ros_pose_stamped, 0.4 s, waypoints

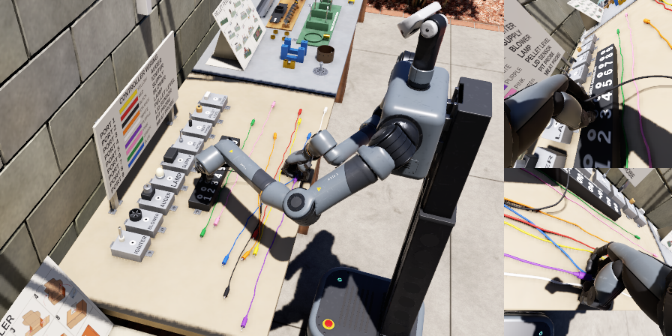R 374 -50 2, -14 0 -99, 93 -34 -13, 9, tips 17 28 108, 26 65 109, 6 43 75, -13 40 67. L 662 116 61, 7 -8 -99, -54 84 -11, 1, tips 17 -37 123, 24 -58 125, 6 -53 123, -14 -43 56. Base. Camera 111 1420 1361, 21 -72 -66, -95 -31 3
right_pose: {position: {x: 0.3742, y: -0.0496, z: 0.0018}, orientation: {x: -0.815, y: -0.575, z: 0.056, w: 0.040}}
right_gripper: {position: 0.0094}
right_thumb: {thumb_x: 0.0169, thumb_y: 0.0281, thumb_z: 0.1075}
right_index: {index_x: 0.0256, index_y: 0.0646, index_z: 0.1089}
right_middle: {middle_x: 0.0056, middle_y: 0.0435, middle_z: 0.0752}
right_ring: {ring_x: -0.0131, ring_y: 0.0400, ring_z: 0.0666}
left_pose: {position: {x: 0.6617, y: 0.1155, z: 0.0612}, orientation: {x: -0.283, y: 0.958, z: -0.050, w: 0.021}}
left_gripper: {position: 0.0013}
left_thumb: {thumb_x: 0.0170, thumb_y: -0.0375, thumb_z: 0.1226}
left_index: {index_x: 0.0244, index_y: -0.0575, index_z: 0.1250}
left_middle: {middle_x: 0.0056, middle_y: -0.0529, middle_z: 0.1233}
left_ring: {ring_x: -0.0136, ring_y: -0.0430, ring_z: 0.0563}
base: {forward: 0.0000, left: 0.0000, turn_left: 0.000}

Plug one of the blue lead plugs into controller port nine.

right_pose: {position: {x: 0.3762, y: -0.0491, z: -0.0020}, orientation: {x: -0.816, y: -0.574, z: 0.057, w: 0.041}}
right_gripper: {position: 0.0047}
right_thumb: {thumb_x: 0.0169, thumb_y: 0.0321, thumb_z: 0.1075}
right_index: {index_x: 0.0250, index_y: 0.0608, index_z: 0.1092}
right_middle: {middle_x: 0.0056, middle_y: 0.0432, middle_z: 0.0750}
right_ring: {ring_x: -0.0133, ring_y: 0.0403, ring_z: 0.0660}
left_pose: {position: {x: 0.6603, y: 0.1167, z: 0.0487}, orientation: {x: -0.283, y: 0.958, z: -0.045, w: 0.016}}
left_gripper: {position: 0.0000}
left_thumb: {thumb_x: 0.0202, thumb_y: -0.0551, thumb_z: 0.1160}
left_index: {index_x: 0.0234, index_y: -0.0458, index_z: 0.1209}
left_middle: {middle_x: 0.0056, middle_y: -0.0450, middle_z: 0.1195}
left_ring: {ring_x: -0.0134, ring_y: -0.0425, ring_z: 0.0567}
